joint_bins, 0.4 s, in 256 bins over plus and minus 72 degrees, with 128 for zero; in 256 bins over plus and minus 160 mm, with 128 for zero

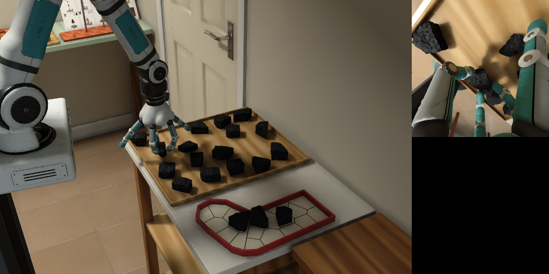R joints -23 22 132 0 26 106, 415 150 61, 0 0 -100, 12 -99 0, 48, tips 0 -31 146, 110 -35 132, 19 27 147, -19 26 146, -108 -35 133. Torso joints 680. Base. Camera 217 -1089 849, 23 82 -52, 96 -29 -3

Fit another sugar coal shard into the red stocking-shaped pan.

151 120 129 129 135 59 53 128 128 128 128 128 128 128 128 128 128 128 128 128 128 128 128 128 128 128
